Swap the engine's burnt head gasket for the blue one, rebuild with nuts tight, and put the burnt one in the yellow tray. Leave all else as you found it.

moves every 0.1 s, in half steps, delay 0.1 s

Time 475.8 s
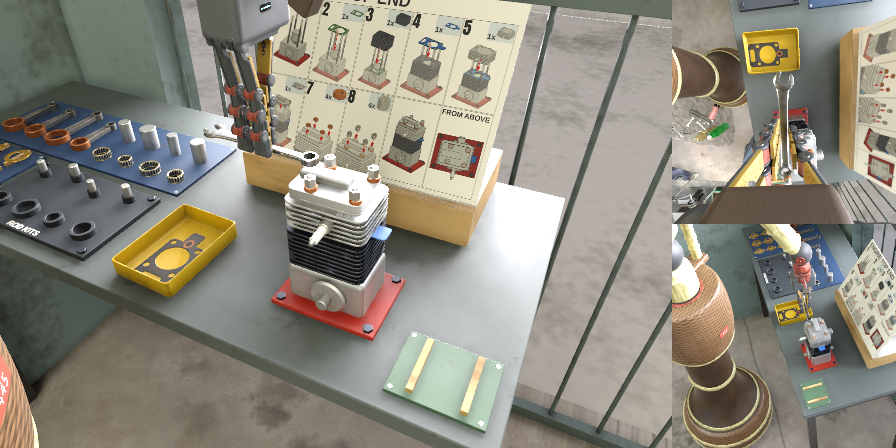C539 R478576386500600500553500585012e431422342

R497510497500504500500
R497512497
R497510497
R500506497
R500504497
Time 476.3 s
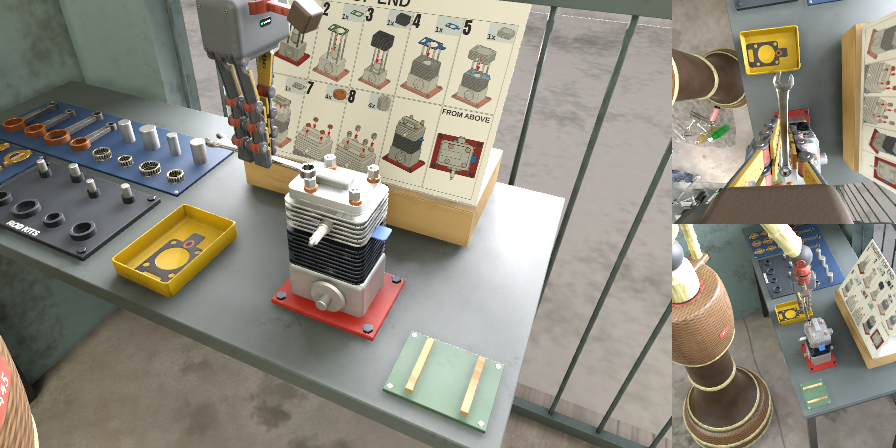C539 R478579386500600499555501584012e433424344

hold
R497502497
R497500497
R497500497
hold
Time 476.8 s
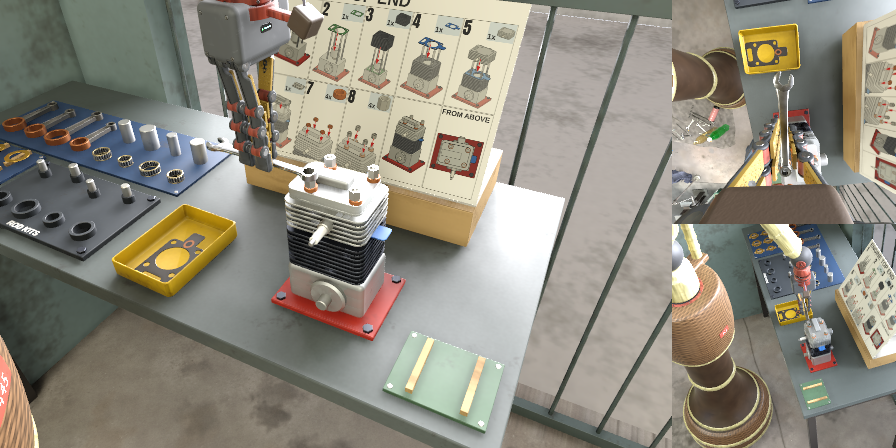C539 R478580386500600499555500584012e433425345

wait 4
R500500497
hold
R503500497
hold
hold
R498498496
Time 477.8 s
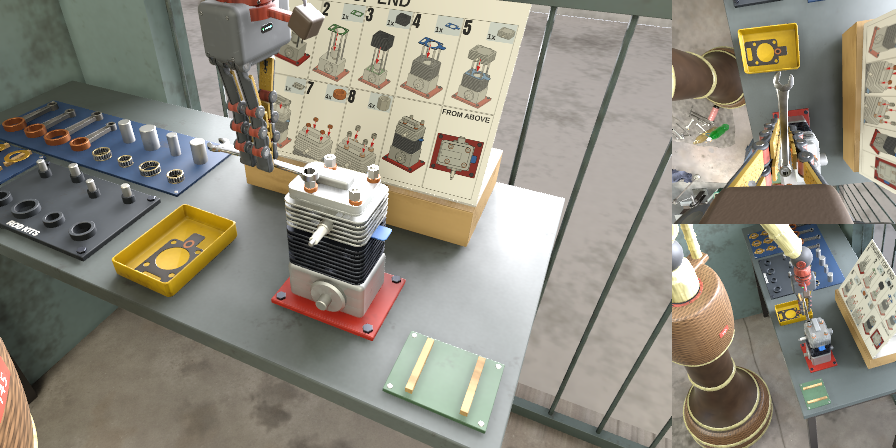C539 R478581386500600499555501584012e434426345

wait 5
R500498497
R503498497
R501498499
R500500500
hold
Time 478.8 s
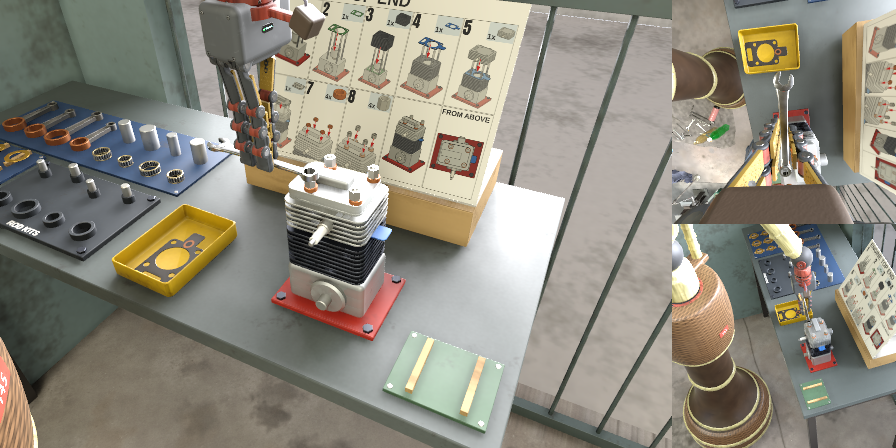C539 R478581386500600499555501584012e434426345

R497498500
R496496499
R494494497
R494496495
R495496493
